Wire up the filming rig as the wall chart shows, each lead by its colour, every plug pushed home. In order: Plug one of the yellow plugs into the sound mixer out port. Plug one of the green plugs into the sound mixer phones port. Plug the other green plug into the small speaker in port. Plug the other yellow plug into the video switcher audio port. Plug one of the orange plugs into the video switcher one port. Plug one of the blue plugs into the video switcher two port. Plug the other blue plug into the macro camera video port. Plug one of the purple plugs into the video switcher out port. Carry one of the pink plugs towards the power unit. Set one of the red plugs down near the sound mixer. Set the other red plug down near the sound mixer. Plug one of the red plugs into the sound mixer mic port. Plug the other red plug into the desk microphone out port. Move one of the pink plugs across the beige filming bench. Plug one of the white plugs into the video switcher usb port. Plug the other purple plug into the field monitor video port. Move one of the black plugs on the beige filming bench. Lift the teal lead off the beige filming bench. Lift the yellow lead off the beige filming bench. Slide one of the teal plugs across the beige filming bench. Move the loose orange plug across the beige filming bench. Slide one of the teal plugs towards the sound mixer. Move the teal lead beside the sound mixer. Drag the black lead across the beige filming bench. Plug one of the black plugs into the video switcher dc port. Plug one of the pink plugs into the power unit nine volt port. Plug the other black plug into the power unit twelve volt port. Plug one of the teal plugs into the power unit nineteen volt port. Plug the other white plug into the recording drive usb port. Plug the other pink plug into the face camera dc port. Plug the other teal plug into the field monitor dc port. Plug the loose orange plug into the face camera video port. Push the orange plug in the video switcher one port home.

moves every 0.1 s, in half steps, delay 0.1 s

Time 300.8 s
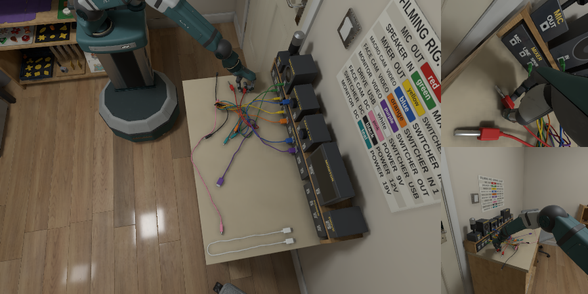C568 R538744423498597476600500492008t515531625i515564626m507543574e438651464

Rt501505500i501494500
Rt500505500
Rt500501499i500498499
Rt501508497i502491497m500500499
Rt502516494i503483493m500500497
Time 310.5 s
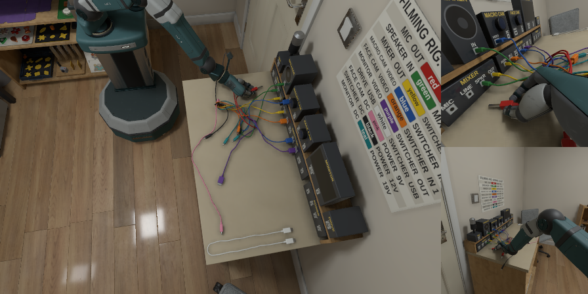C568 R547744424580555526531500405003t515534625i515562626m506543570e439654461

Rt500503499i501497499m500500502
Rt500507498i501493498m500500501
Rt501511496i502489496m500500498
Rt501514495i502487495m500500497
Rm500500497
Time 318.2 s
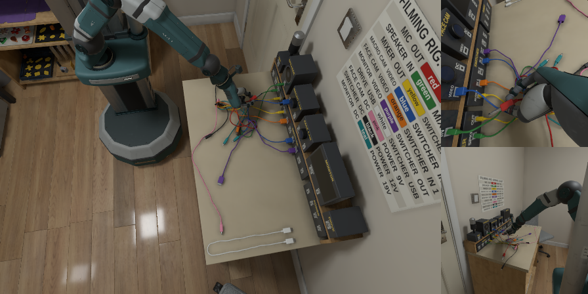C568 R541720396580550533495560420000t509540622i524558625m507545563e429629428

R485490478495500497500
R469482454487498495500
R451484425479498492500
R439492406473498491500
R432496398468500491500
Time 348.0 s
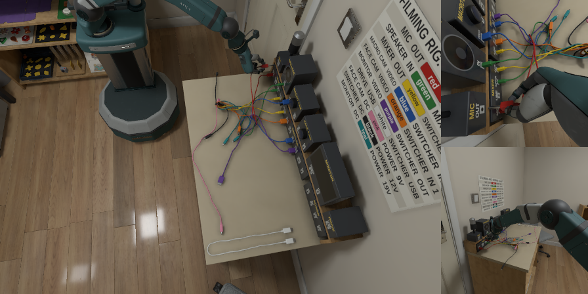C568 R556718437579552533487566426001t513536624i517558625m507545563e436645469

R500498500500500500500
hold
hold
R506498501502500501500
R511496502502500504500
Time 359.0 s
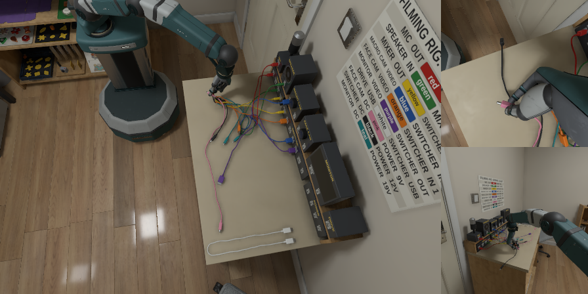C568 R500733411444577469559564550000t512537625i516556626m506545564e438659453

R458496505518472517500
R459498504515474514500
R456496504513476510500
R457496503512478507500
R456496500511480504500
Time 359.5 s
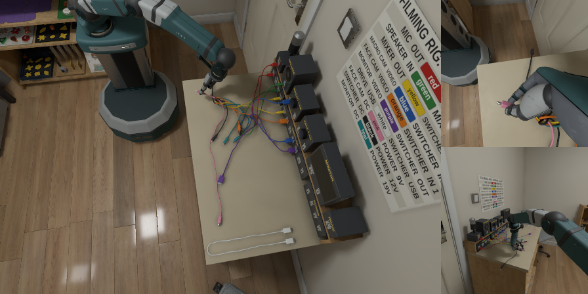C568 R489731412443574465536561570000t512537625i516556626m506545564e437658452

R455498497509482501500
R455498497508482498500
R455498497506482497500
R456498495505484496500
R456498495505484496500t507525490m500500499
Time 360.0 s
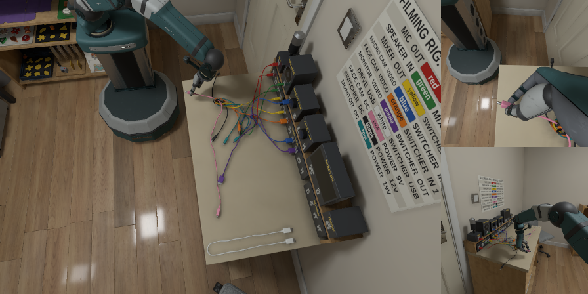C568 R478731411450577461523555580000t512537625i516556626m506545564e431649453

R456498495506484494500
R457498494504484493500
R459498495503486495500
R470498496504490498500
R485498498503494499500
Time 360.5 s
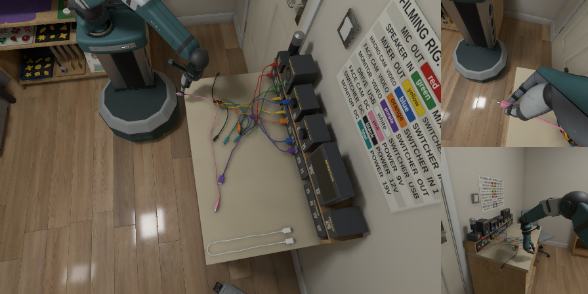C568 R468731410459581458515551585000t512537625i516556626m506545563e423639454

R496500500
hold
hold
hold
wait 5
Rt508526490
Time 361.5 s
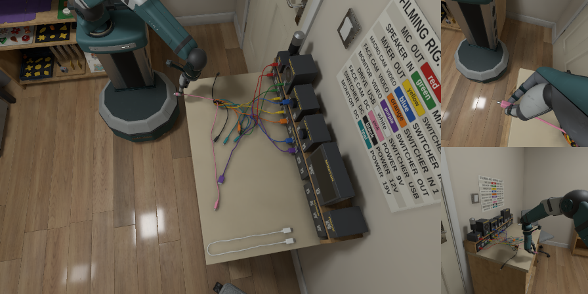C568 R467731410460581458513551585000t512537625i516556626m506545563e422638454

hold
hold
hold
R516504509490516497500
R535510520481532493500
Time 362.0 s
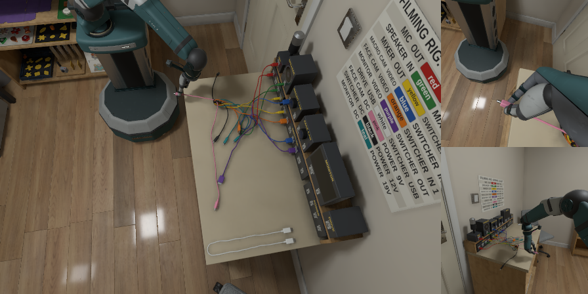C568 R467731410460581458514551585000t514536625i516556626m506545563e422638454

R552514530477548489500
R560518533476554486500
R552530526480544486500t504526489
R541540517488528488500
R528540507494512494500
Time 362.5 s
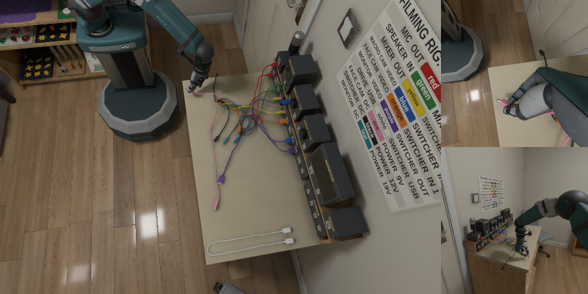C568 R480737417451578461549562561000t515536625i516556626m506545563e425638458

R517532503
R507516500
R500506500
hold
hold
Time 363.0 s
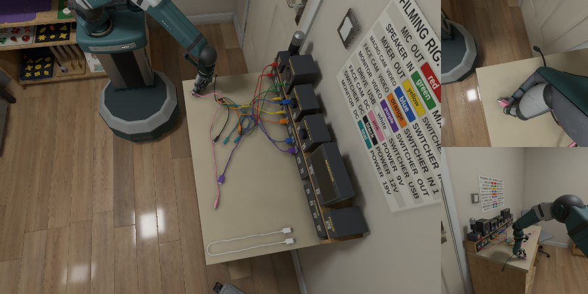C568 R483742418451578461552562559000t515536625i516556626m506545563e428642458

hold
hold
Rt501513496i502487496
Rt499500500i500499500
Rt500498500i500502500
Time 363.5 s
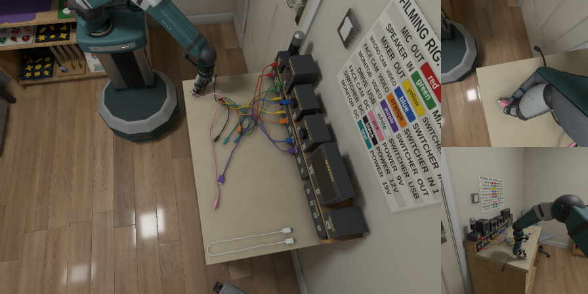C568 R483742418451578461552562559000t514536625i516557627m506545563e428642458

Rt501496500i500503500
Rt501491499i499510499m500500502
Rt501492499i499510498m500497504
Rt500496499m500499507
Rt500501500m500500504
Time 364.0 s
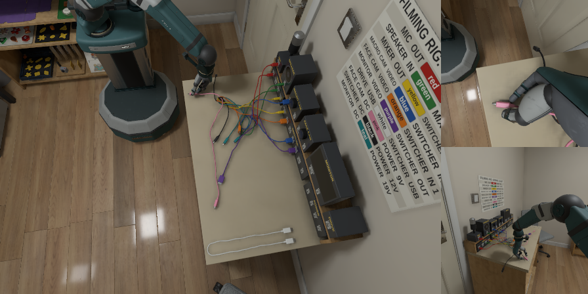C568 R483742418451578461552562559011t515527625i516564625m506543566e428642458

R500500500t500502500i499505500m500500503
R500498500i499504501m500500502
R500496500m500500502
R500496500m500500502
R500496500m500500502
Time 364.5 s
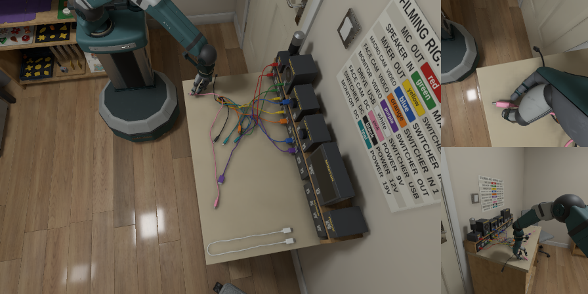C568 R483741418451578461552562559012t515529624i515567625m507543571e428642458

R500496500i499500501m500500502
R499488502i500498501m500500502
R499476502i500496500
R500464504498500499500m500501502
R503454506498502496500
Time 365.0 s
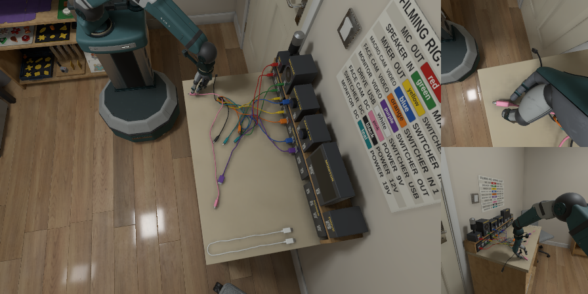C568 R483738418451578461552562559011t515529624i515566626m507543573e427640459

R511448516491508488500i500499500
R524448526486518476500
R534446536481528461500
R542438543481534449500
R542438543485532447500
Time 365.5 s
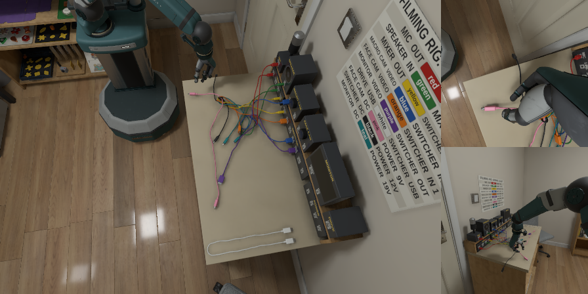C568 R489725424463583459572554543011t515529624i515565626m507544574e419630466

R534450536491526456500
R524470526497518470500
R511486513
R504496505
hold
